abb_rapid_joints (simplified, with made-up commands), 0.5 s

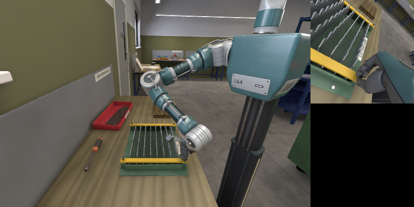R joints 65 24 -115 110 78 -97 -141, 278 -93 58, 1 -1 -100, -55 -83 1, 2, tips 14 38 123, 23 53 125, 6 58 123, -10 40 64, -21 39 58. Torso joints 878. Base. Camera 676 290 553, -48 -79 -38, -86 51 2
MoveAbsJ [65.3,23.9,-114.8,110.0,77.7,-97.5,-140.8], v10, fine, tool0;
g_MoveTo 2.2;
Set_thumb [14.5,38.4,123.4];
Set_index [23.4,53.0,125.0];
Set_middle [5.8,58.0,123.5];
Set_ring [-10.1,40.3,63.7];
Set_little [-21.2,39.0,57.5];
Set_torso [877.6];
Set_base [0.0,0.0,0.0];

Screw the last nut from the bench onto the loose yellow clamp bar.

MoveAbsJ [57.8,40.3,-100.1,107.4,92.1,-79.0,-108.4], v150, fine, tool0;
g_MoveTo 0.0;
Set_thumb [16.5,48.8,119.5];
Set_index [22.3,48.0,123.0];
Set_middle [5.8,56.6,122.8];
Set_ring [-10.1,40.3,59.4];
Set_little [-21.0,39.6,53.9];
Set_torso [876.6];
Set_base [-0.1,-0.1,0.0];
